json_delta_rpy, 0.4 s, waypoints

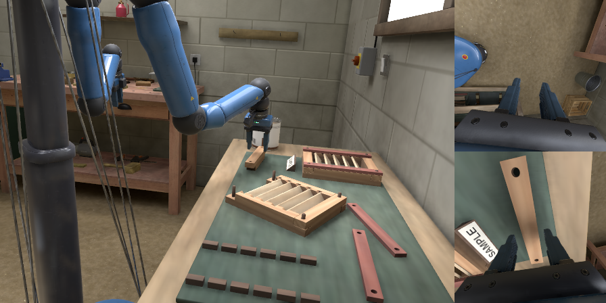R 567 -151 1014, 17 11 -98, -53 85 0, 51. L 314 502 1091, 16 20 -97, 76 60 25, 37. Base. Camera -377 -1051 1388, 63 72 -30, 76 -65 6

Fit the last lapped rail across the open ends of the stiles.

{"right": {"position": {"x": 0.2, "y": 0.0, "z": -29.8}, "rotation": {"roll": 0.2, "pitch": -0.2, "yaw": 0.0}, "grip": 0.11}, "left": {"position": {"x": 0.1, "y": 0.0, "z": 0.0}}, "base": {"forward": -0.1, "left": 0.0, "turn_left": 0.0}}
